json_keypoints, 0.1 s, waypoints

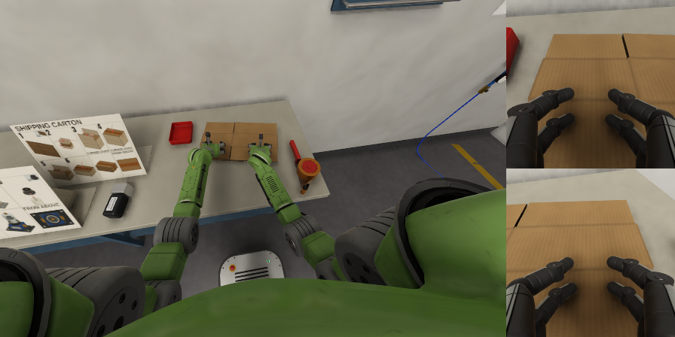R 653 -137 41, 76 -17 -63, -21 -98 0, 40, tips 18 -28 147, 18 28 146, -18 29 147, -18 -26 146. L 706 96 39, 76 -17 -63, -21 -98 1, 41, tips 18 28 147, 18 -28 147, -18 -28 147, -18 28 147. Base. Head -9 58. Camera 99 -10 754, 52 -8 -85, -16 -99 0
{"right": {"points": [562.5, -116.9, 116.3, 659.8, -107.8, 40.6, 647.0, -166.1, 40.7], "thumb": [18.4, -27.7, 146.6], "index": [18.4, 28.0, 146.4], "middle": [-18.4, 29.1, 146.9], "ring": [-18.4, -26.0, 146.1]}, "left": {"points": [614.7, 116.1, 114.2, 699.2, 66.1, 38.8, 712.0, 125.4, 38.3], "thumb": [18.4, 28.4, 146.8], "index": [18.4, -28.3, 146.7], "middle": [-18.4, -28.3, 146.7], "ring": [-18.4, 27.9, 146.5]}, "base": [0.0, 0.0, 0.000], "head": [-0.161, 1.020]}

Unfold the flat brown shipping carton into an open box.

{"right": {"points": [555.5, -123.5, 109.1, 651.3, -111.4, 31.8, 640.1, -170.0, 31.9], "thumb": [18.4, -27.7, 146.7], "index": [18.4, 28.7, 147.0], "middle": [-18.4, 33.4, 147.8], "ring": [-18.4, -27.3, 146.6]}, "left": {"points": [601.2, 112.1, 106.1, 685.9, 65.0, 29.2, 697.4, 124.1, 29.2], "thumb": [18.4, 28.5, 146.0], "index": [18.4, -28.5, 147.1], "middle": [-18.4, -28.5, 147.1], "ring": [-18.4, 37.0, 148.4]}, "base": [0.0, -0.4, 0.000], "head": [-0.165, 1.017]}
